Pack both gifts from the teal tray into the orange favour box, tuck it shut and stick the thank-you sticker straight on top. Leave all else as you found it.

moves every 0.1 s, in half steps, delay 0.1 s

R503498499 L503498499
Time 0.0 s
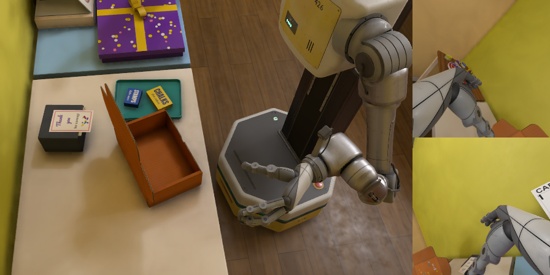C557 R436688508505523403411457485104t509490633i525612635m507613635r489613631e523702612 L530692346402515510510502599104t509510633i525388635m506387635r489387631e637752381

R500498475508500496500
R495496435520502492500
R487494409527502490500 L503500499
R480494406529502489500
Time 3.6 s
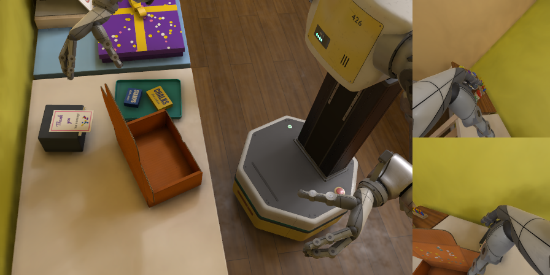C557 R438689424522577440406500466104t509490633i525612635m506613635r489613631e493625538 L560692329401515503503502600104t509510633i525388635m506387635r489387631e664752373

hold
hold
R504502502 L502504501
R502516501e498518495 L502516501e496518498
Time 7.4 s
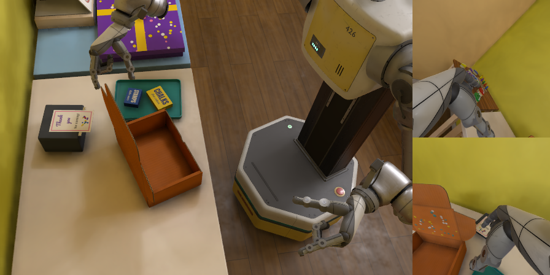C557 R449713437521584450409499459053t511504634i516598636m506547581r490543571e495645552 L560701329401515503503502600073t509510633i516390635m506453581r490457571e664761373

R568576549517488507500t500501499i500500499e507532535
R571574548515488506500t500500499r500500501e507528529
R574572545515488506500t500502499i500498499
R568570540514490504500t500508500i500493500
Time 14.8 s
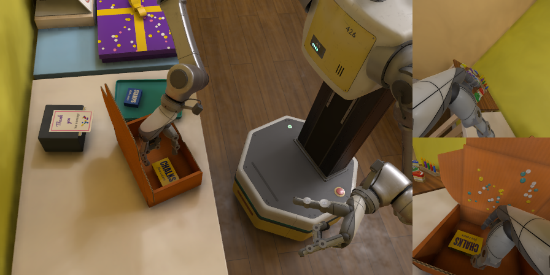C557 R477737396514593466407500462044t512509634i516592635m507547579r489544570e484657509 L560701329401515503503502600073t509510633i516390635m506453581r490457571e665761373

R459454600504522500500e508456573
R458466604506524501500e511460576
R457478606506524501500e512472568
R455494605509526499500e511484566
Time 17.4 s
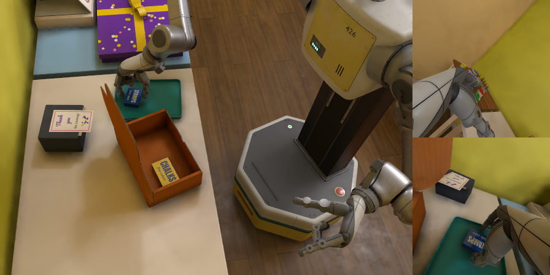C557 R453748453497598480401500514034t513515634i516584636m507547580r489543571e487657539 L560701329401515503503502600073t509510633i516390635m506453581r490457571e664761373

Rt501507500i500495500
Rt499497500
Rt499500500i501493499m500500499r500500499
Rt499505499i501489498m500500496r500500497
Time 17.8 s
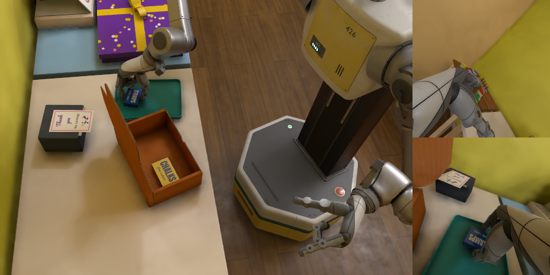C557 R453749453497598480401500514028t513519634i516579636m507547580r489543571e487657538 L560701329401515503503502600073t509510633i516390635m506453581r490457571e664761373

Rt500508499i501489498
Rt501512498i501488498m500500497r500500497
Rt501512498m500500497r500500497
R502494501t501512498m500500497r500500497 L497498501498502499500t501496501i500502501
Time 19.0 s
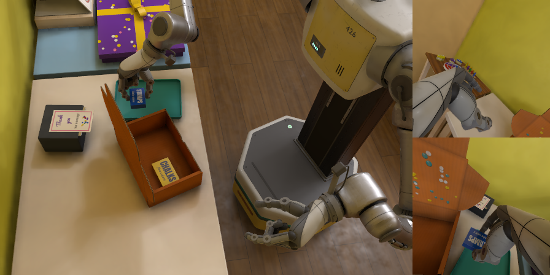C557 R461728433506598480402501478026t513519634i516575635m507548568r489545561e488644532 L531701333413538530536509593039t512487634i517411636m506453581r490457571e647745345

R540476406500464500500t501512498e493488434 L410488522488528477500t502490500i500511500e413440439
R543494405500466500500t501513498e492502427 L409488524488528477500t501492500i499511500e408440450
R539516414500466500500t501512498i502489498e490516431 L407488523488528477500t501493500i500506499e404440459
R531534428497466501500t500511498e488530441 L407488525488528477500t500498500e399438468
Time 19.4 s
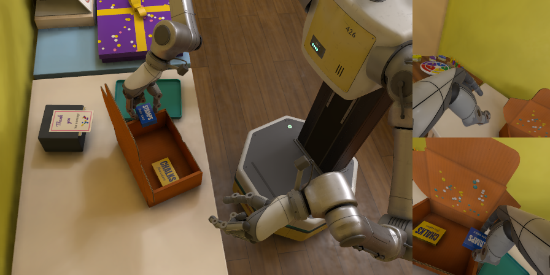C557 R468726416510598482410502457026t514520634i516576636m507549567r489547560e488643522 L515700337425552541553509584023t514477634i516422636m506453580r490457571e634736336

R519558451497466501500t500511498 L406488527490526478500t500494499i501511498m500500499r500500499
R510576472497468501500t500511498 L405488529490526478500t500501500i499500500m501500500r500499500
R503578488497474501500t500511498 L407490530488526477500t500498501i499501501
R499568497497484501500t500511498 L409490529487528479500t500492499i500505499m500499500e391440506
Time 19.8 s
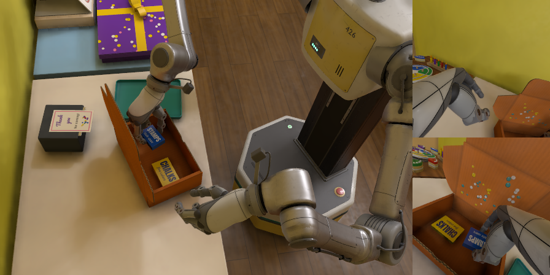C557 R472740406513598485423501436026t514520634i517576636m507549567r489547560e485654512 L494699343446568550571505570018t515474634i516426635m507453580r490456571e608720331

R498552504497492501500t500511498 L415490527489526480500t502479494i503520494m500500497r500500497e395444516
R500536504498496499500t500511498 L426492525490522483500t500498500i500501500m499500500r500501500
R500518504498498499500t500511498 L455494518493512491500t499507501i499492502m500500501
Rt500511498 Lt498512503
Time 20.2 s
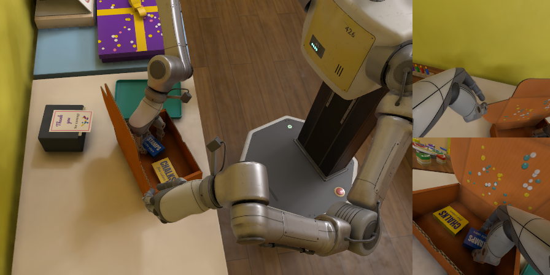C557 R471749406514598485426500432026t514520634i517576636m507549567r489547560e483661512 L480698347463576553581500558008t516467633i517432634m507453579r490457570e591710333

Rt500511498
Rt500511498
Rt500511498
Rt500511498
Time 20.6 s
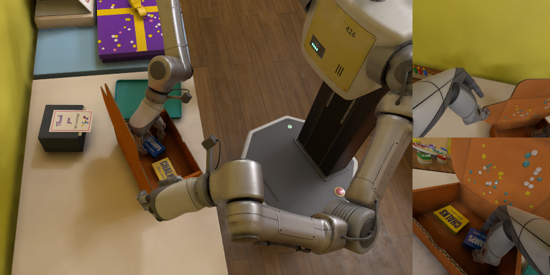C557 R471749406514598485426500432026t514520634i517576636m507549567r489547560e483661512 L480698347462577552581500559016t515472634i516427635m507453580r490457571e591710333

Rt500511498 L500498504
R501498503t500511498
Rt500511499
Rt500511499
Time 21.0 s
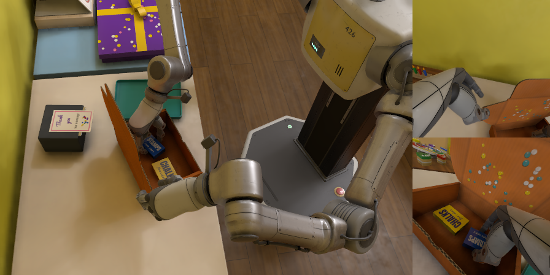C557 R471749406514598485426500433026t514520634i517576636m507549567r489547560e483661513 L479698347462577552581500559017t515472634i516427635m507453580r490457571e591710333

Rt500511499
Rt501512498
R501500503t500506499i500494499
R501504503t500500499i500499500
Rt500499500i500501500
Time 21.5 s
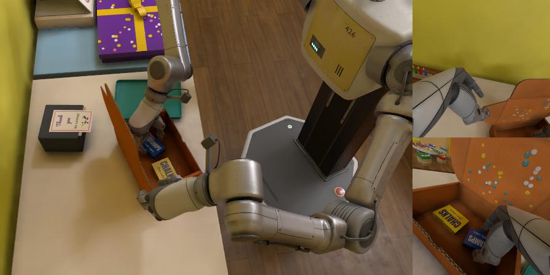C557 R471749406514598485426500432026t514520634i517576636m507549567r489547560e483661513 L479698347462576552581500559017t515472634i516427635m507453580r490457571e591710333

hold
Rt500499500i500501500
Ri500501500
R501496503t499496500i500505500m500500501
R501492503t499493500i500511500m500499506r500498505
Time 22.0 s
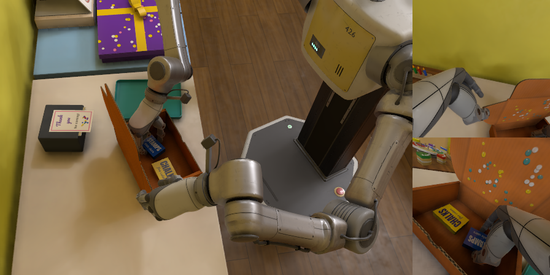C557 R471750406514598485426500433030t513517634i516578636m507549567r489547560e483662513 L479698347462576552581500559017t515472634i516427635m507453580r490457571e591710333

R502490501m500498508
Rt500497500m500498508r500499506
Rt500501500m500500506r500499506
Rt500502500m500501505r500499505
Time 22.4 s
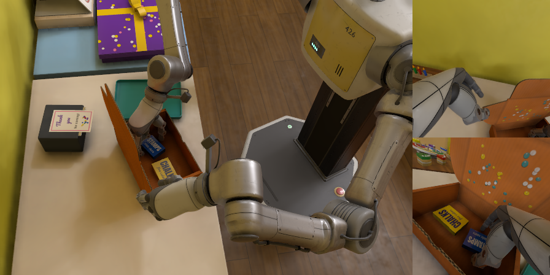C557 R471748406514598485426500433040t512511634i516588636m507546576r489545566e483661513 L479698347462576552581500559017t515472634i516427635m507453580r490457571e591710333

Rr500499504
Rm500500502
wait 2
R504496502
hold
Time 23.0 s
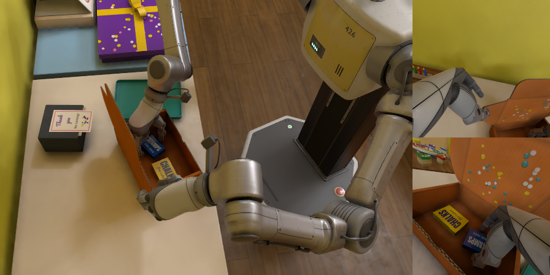C557 R471748406514598485426500433039t512512634i516588636m507547580r489544571e483661513 L479698347462576552581500559017t515472634i516427635m507453580r490457571e591710333

hold
hold
R501458509498502499500t500502500i500497499e505468509
R501418518494506499500t501505500i500494499e510440528
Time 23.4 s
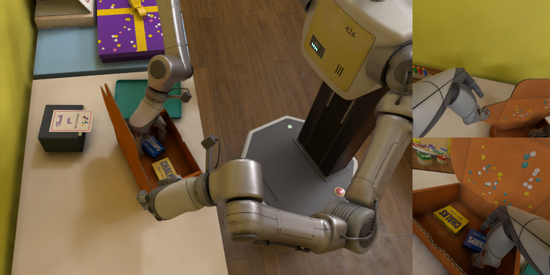C557 R471746407514598484426500433038t512513634i516588636m507547580r489544571e484659513 L479698347462577552581500559017t515472634i516427635m507453580r490457571e591710333

R497392532488510497500t502509501i500491500
R492394544483514493500t502509500i500490500
R479398554480516491500t501508500i500494500
R467402556480516491500t501507500i500496500e522462581
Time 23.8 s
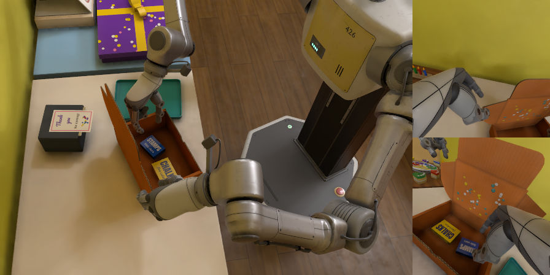C557 R469724414516595472420496440023t514523634i516577635m507547580r489544571e487648528 L480698347462576552581500559017t515472634i516427635m507453580r490457571e591710333

R455406555481516490500t499498500e526460572
R448408552481518488500t500502499i501493499m500500498r500500499e528462562
R439412546480518487500t500501500i500498500m500501500r500500501e526468550
R433418539480518487500t500501500m500500501
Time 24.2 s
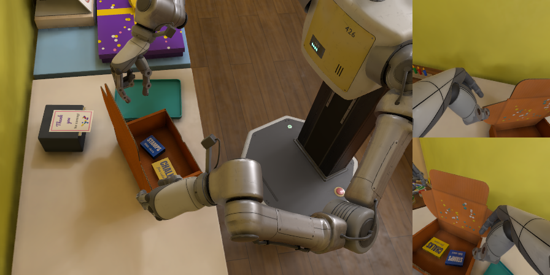C557 R460707423518589459414495450020t514524634i517573635m507547579r489544571e491642540 L479698347462576552581500559017t515472634i516427635m507453580r490457571e591710333

R427436528480518485500t500504500i500498500m500500501r500500499
R424460515482518486500t500501500i499500500r500499500
R426490501484516487500
R436512492487514490500t500504499i500496499m500500499r500500499
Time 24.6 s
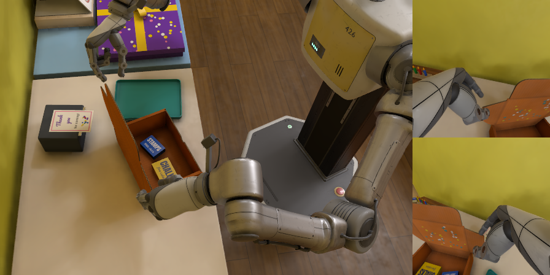C557 R445696427521580445408498461017t515527634i517573635m507547580r489543571e495638545 L479698347462577552581500559017t515472634i516427635m507453580r490457571e591710333

R462514492492510494500t500501500i500501500m500500501r500501500
Rt500502500i500498500m499500500
Rt500505499i500495499m500500498r500500499
Rt500499500i500501500m500501500r500500501
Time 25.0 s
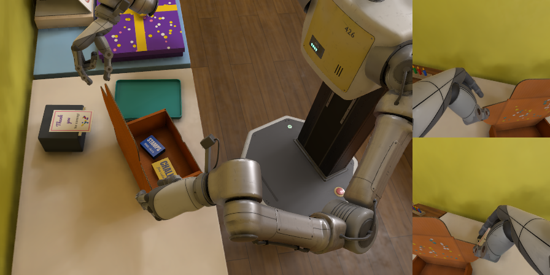C557 R438698426521577439406500466013t515529634i517571635m506547579r489544571e492641543 L479698348462577552581500559017t515472634i516427635m507453580r490457571e591710333

Rm500500501
hold
hold
R503500499
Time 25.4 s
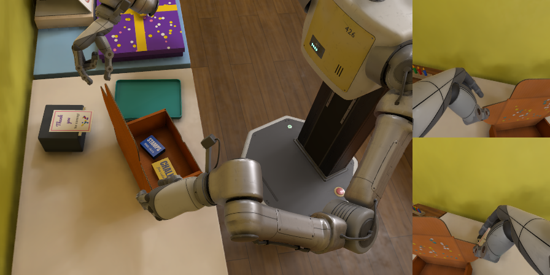C557 R438698426521577440406500467016t515528634i517573635m507547580r489544572e492641543 L479698347462577552581500559017t515472634i516427635m507453580r490457571e591710333

hold
hold
hold
R508508491t500502501i499498501 L494512515t501497500i500503500
R512518481t501504501i500497501 L487526529t501495500i500505500
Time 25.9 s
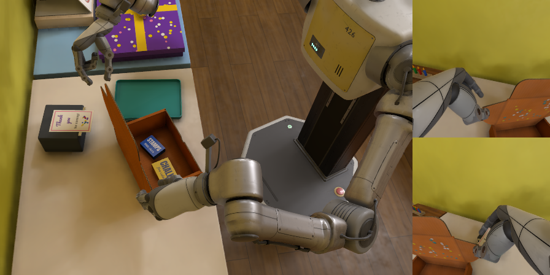C557 R438698425521577440406500467016t515528634i517573635m507547580r489544572e492642542 L479698348462577552581500559017t515472634i516427635m507453580r490457571e591710334

R515524476i500496500 L486532533
R513522480t501505500i500493500e489518480 L489526526t501496500i500505500
R514516482t501505500i500493500 L494514515t500497500i500505500
R513512486t501505500i500494500 Lt500497500i500505500
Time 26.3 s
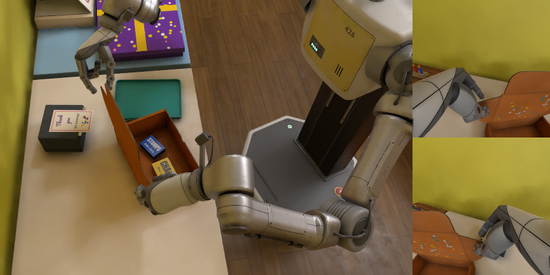C557 R440703421521577440406500467009t516533634i517568636m507547580r489544572e490646540 L476704353462577552581500559008t516467634i517432636m507453580r490457571e589713336

Rt501505500i501493500 Lt501497500i501505500
R503502497t501505500i501493500 Lt501497500i501505500
Rt501505500i501493500 Lt501497500i501505500
Rt501505500i501494499 Lt500497500i500505500
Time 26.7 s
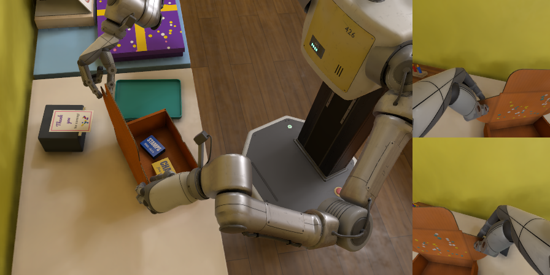C557 R441705419521577440406500467000t517539635i517560636m507547580r489544572e489647539 L476705353462577552581500559002t516463634i518439636m507453580r490457571e589713336

Rt501505500 Lt500497500i500505500
Rt500503499i500495499 Lt500497501i500504500
Rt501508497i502490497m500500498r500500498 Lt501496500
Rt501512495i503485494m500500496r500500497 Lt501496500i500501499
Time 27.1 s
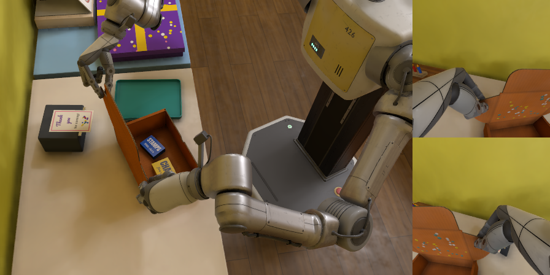C557 R441705419521577440406500467000t517541635i518557636m506547580r489544572e489647539 L476705353462577552581500559000t517460635i518443636m507453580r490457571e589713336

Rt502515494i503485494r500500497 Lt500496499i501505499
Rt502516494i502485494m500500497r500500497 Lt501492497i502510497m500500498r500499498
Rt501515495m500500497r500500497 Lt501486495i502515495m500500496r500500497
Rt501514495m500500497r500500497 Lt501485494i502516494r500500497
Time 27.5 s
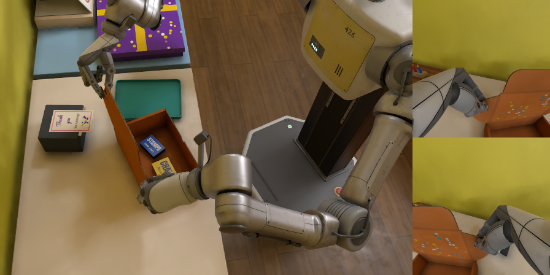C557 R441705419521577440406500467000t517542634i520556636m507547576r489544568e489647539 L476705353462577552581500559000t517460635i518444636m507453580r490457571e589713336

R504496502t501514495m500500497r500500497 L504498502t502484494i503515494m500500497r500500497
Rt502515495m500500497r500501497 Lt502484495m500500497r500500497
R503496503 L504496502t502484495m500500497r500500497
Rt502515495m500500497r500501497 L504496502t501485495m500500497r500500497
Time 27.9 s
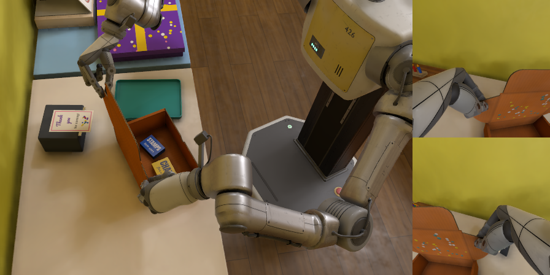C557 R441705419521577440406500467000t517542634i519555636m507547572r489545564e489647539 L476705353462577552581500559000t517459634i520445636m507453575r490457566e590713336

Lt501485495m500500497r500499497
Rt502515495m500501497r500501498
R506498501500508500500 L506498502500492500500t502485495m500500497r500499498
R514498504500522500500 L509498508500478500500
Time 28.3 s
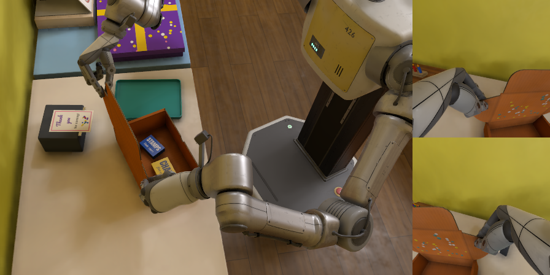C557 R441704419521577439406500467000t517542634i519555636m507548569r489546561e489648540 L476704354462577552581500559000t517458634i521445636m507453571r490456563e590713336

R521498507500532500500 L514498513500468500500t502486495m500499497r499499498
R524498506498536499500 L517496516500464500500e500508504
R525498502498538499500 L517498516500462500500e494508508
R526500500500538500500 L516500518500462500500r500498499e489506511
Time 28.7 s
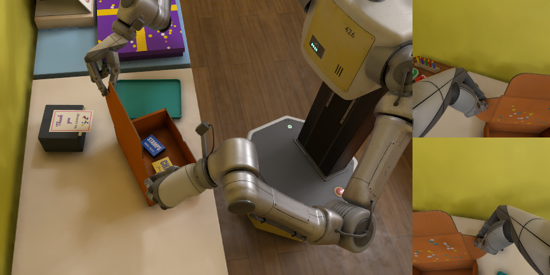C557 R444704421507577436401500489000t517542634i519556636m507548568r489546561e488652541 L479704355452577542566500575000t517458634i521445636m507452568r489455561e591715336

R531500498500538500500 L516500524500464500500e482502512
R542500494500538500500 L520500535500464500500e478496510
R553502488500536500500 L519502547500464500500e473482508
R561502478500534500500t501512495i502482493m500501499r500501499 L518504560500464500500e464470508
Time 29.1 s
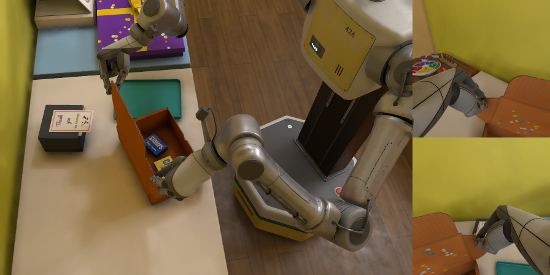C557 R449705422489577437401500517000t518545634i519558636m507548568r489546561e487653536 L482705358442576528543500590000t518456633i521442636m507452568r489453560e589714336

R564508473500530500500t501512496 L516508565500468500500t501489496i500519493e459464511
R564518477500524500500t501513495e485526433 L518516564500474500500t501489496e465460505
R567528485499514502500t501513495e485556454 L525528559499484502500t501489496e485464496
R561540500499504502500t501513495e486582481 L533540545497494501500t501487495i503518493e507474483
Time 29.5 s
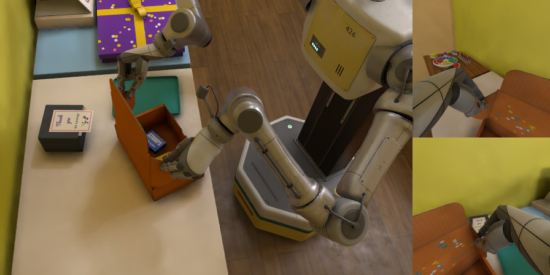C557 R458706419476576440407499536000t517543634i520561637m507549567r489547560e485654527 L486706368437576515524501597000t517457634i517442636m507452568r489453560e584708337

R558550507497498501500t501513495e489596500 L540550534499502502500t501485495e523478477
R553558509497494503500t502514495e494604508 L538560529499504502500t501485495e525478476
R546566509497494503500t501515494e501612509 L533566525498504504500t502483494e525480478
R538570508498494504500t502517494e506618511 L529572519498504504500t502482494i503516494e523482482
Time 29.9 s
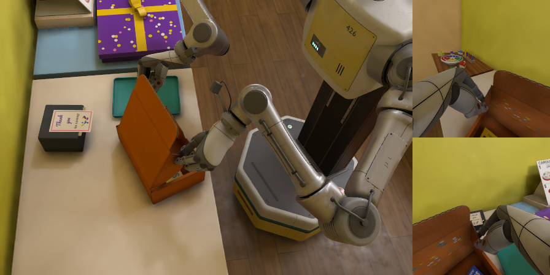C557 R469714424469573439409495541000t517539635i521561637m507549567r489547560e483677527 L495714375432573510520505598000t516463635i518444636m507452568r489453560e589701331

R532574507497494507500t502518494e514620513 L527574514498504506500t503481493e522488483
R527572507495494511500t502519494e523620518 L526574511497504507500t503480493e522506490
R525558502494494508500t502519493i499482493e524602510 L524558506497504507500e525518493
R523532488t503520493e518570494 L520534493
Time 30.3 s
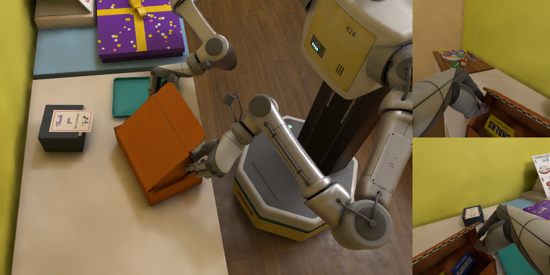C557 R474727426464568436409490540001t516537636i521558637m507549567r489547560e487700529 L500727377427568508520510598000t516464635i519444636m507452568r489453560e594701329

R524512475501496498500e508540475 L519514482
R523504471t502520493e506530470 L520504478
R523502473t502519494e507528468 L521502476
R522502475t502519494e509530469 L520502478
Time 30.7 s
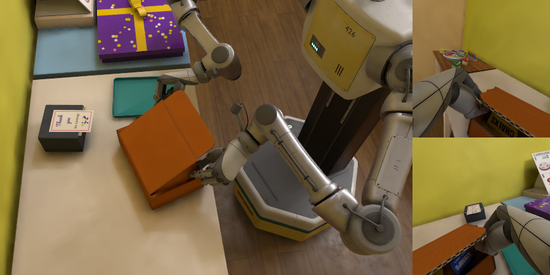C557 R478729422464567435409489540000t516537635i518558636m507549567r489547560e489707524 L504729373426567508520511597000t516464635i519444636m507452568r489453560e600700326

R518504477t502519494e507524475 L516504483i502514495
Rt501519494
Rt501520493
Rt501520493
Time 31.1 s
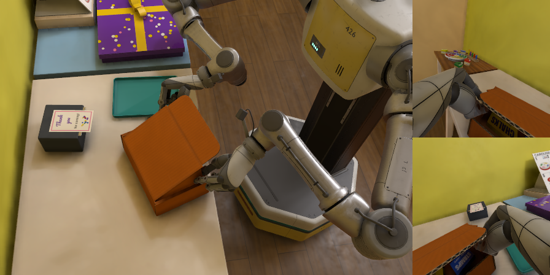C557 R481729419464567435409489540000t516537635i518557636m507549567r489547560e489710521 L506729370426567508520511597000t516464635i519444636m507452568r489453560e603699324

Rt501519494
R502500496t500510497i501492497 L501500503t502489498i500507498
R500498496t500499500i500499500 L497498501t500501500i500499500
R498496495i500501500 L496496500
R498496495 L496496500
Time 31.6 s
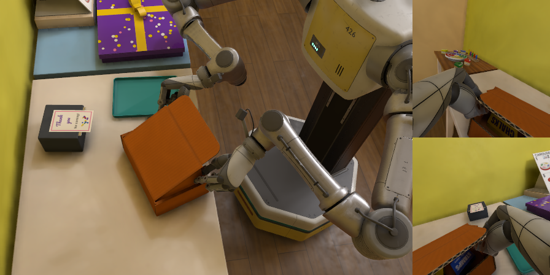C557 R480729419464568435409490539002t516535636i517559637m507549567r489547560e489710520 L506729369427567508520510597003t515468636i519445636m507452568r489453560e603699324

R499496497t500499500i500501500 L497496501t500499499i500498500
L499496502i500497501
R502498501t500497499i499508500m500500501r500500501 L502496501t500502499i500492501m500500501
R506496502t499495498i498516499m500499506r500498505 L506496502t500504498i498483499m500501506r500502505
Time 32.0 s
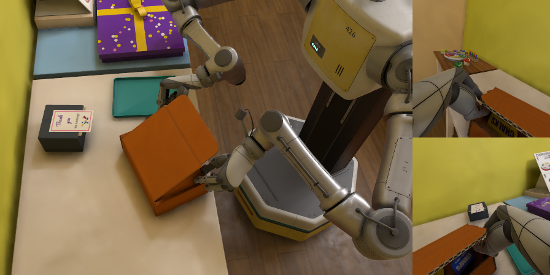C557 R480728419465568435409490539004t516534635i517560637m507549567r489547560e489709521 L506728369427568509521510597005t515468635i519442636m507452568r489453560e603698324

R510494507t499492498i498519496m500499505 L509494504t499507498i497479496r500503507
R516494509t499494499i499517497m500499508r500499506 L515492506t499506499i497481497m500500506r500501507
R522492516t500498500i500504500m500501504r500499506 L525490508t499502500i498494500m500500502r500501506
R529490523i500497502m500499506r500499505e510526507 L537490511t500499501i499502502m500500506r500501505
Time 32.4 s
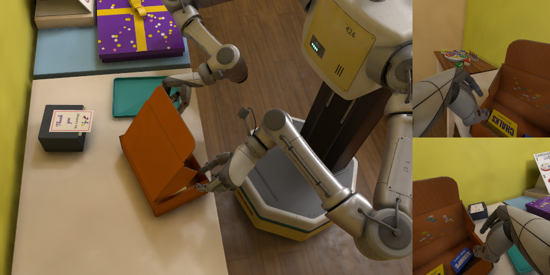C557 R482727420465568435408490539021t515527634i516579634m507548576r489545567e489710521 L509727370427568509521510597022t514475634i516422634m507452575r489455568e604697323

R528486536i500494502m500500502r500499504e514532519 L546486504t500497500i500506501
R520482550t500501500m500500502r500499502e518534534 L551482492m500500502
R502470566i500497500m500500502e516520559 L542482483t500498500m500500502
R487454581m500500502e508490582 L522490490
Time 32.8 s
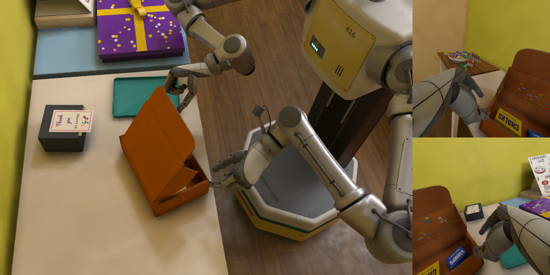C557 R486723430466568435408490538017t515528634i516574636m507547578r489543571e492716528 L518724369427568509521510597016t515472634i516427635m507453579r489456571e611694321

R481446581m500500502e528528573
R482448566499498502500m500500501e578630520
R485464555500500500500e613686464
R489484537e585628458
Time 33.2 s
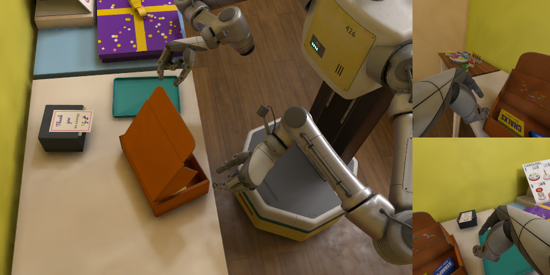C557 R483714443467568435408490537016t515528634i516573636m507547580r489543571e499725537 L518724369427568509521510597015t515471634i516427635m507453580r489456571e612693320

R496498515e535548478 L503498499
hold
R502500501499502502500
hold
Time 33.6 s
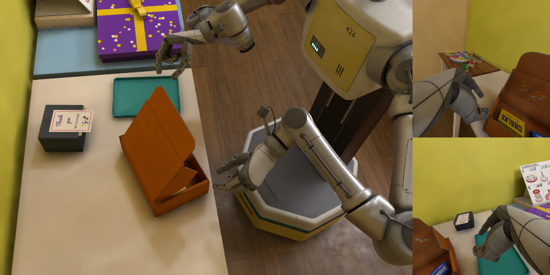C557 R481713446466568435408490538016t515528634i516573636m507547580r489543571e510741532 L518724368427568509521510597015t515471634i516427635m507453580r489456571e612694320

hold
Ri500501500
Rt499495501i501508501m499500507r500500502
Rt497482502i501519502m499507527r499499519
Rt495470501i504529501m498533548r498516546
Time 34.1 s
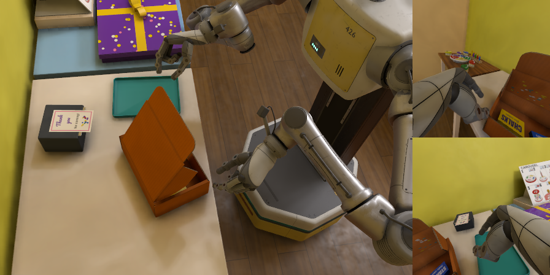C557 R482713446465568435408490538017t515527634i516575636m507547581r489543572e510741531 L518724368427568509521510597015t515471634i516427635m507453580r489456571e612694320

Rt495471499i504530498m501558546r498550556
Rt497478497i504519497m502551528r500565539
Ri503510498m499531507r501554514
Ri503503499m500516500r501525501
